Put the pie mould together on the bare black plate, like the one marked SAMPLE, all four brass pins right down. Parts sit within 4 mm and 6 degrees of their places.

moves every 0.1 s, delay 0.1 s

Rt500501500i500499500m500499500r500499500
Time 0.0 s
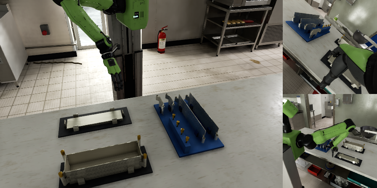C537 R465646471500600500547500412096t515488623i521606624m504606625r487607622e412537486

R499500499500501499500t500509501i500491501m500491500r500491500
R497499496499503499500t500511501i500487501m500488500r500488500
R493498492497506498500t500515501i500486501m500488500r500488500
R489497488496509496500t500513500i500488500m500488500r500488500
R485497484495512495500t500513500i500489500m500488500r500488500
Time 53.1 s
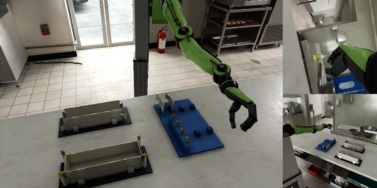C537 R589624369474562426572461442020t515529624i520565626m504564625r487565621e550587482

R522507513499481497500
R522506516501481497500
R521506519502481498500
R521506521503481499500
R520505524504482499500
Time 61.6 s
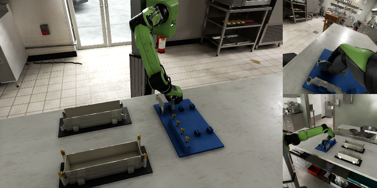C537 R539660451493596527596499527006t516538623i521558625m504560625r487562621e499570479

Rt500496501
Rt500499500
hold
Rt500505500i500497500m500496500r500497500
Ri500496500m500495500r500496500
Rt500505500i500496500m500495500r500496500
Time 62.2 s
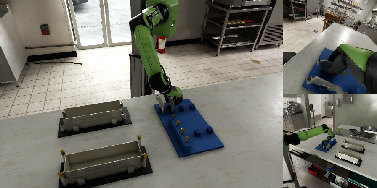C537 R539661450493596526596499527011t515534624i521560625m504560625r487560621e498570479

Rt500505500i500495500m500495500r500496500
Rt500505500i500496500m500495500r500496500
Rt500505500i500495500m500495500r500495500
Rt500500499i500495500m500500499r500495500
Rt500508497i500497498m500497498r500494500
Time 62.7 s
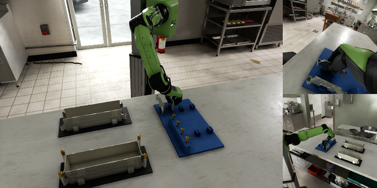C537 R539661450493596526596499527000t515539625i521555626m504554626r487554622e498570479

Rt501516494i499494497m500495497r501498499
Rt502523491i499491495m500493497r501496498
R499499500r501495498
Rt502519492i500490496r501496498
R500498500501500500500i500489496
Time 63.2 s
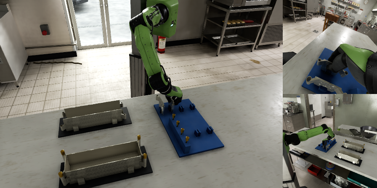C537 R539661450493596526596499527000t515541624i520554625m503554625r487553622e498570479

R500495500r501495498
R500492500502500500500r500496498
R500489500503500500500
R500487499504500500500
R500484499504500500500
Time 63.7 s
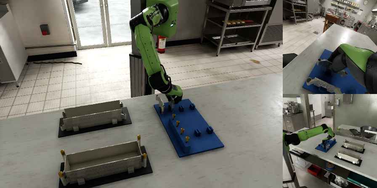C537 R539657451493595530596498528000t515541624i522554625m503554625r487553622e499569479

R500481499505499501500
R500474499506499501500
R501467500508499501500
R501466500508499501500
R500469500506499501500
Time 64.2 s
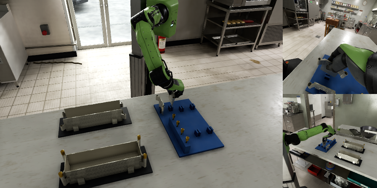C537 R539644450492591540596496529000t516541624i522554625m503553625r487552621e501566479

R500477500505499500500
R500485501
hold
R500498500
hold
